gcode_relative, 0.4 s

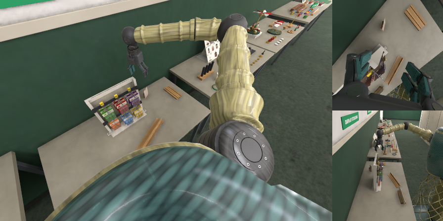R 736 -393 420, 1 -3 -100, -89 -45 0, 87. Base. Head -43 54. Camera 104 -52 938, 43 -40 -81, -68 -73 0

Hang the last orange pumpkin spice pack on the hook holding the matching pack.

G91 G1 X67.9 Y-36.9 Z-46.7 A-0.7 B-0.9 C-23.1 S86.9
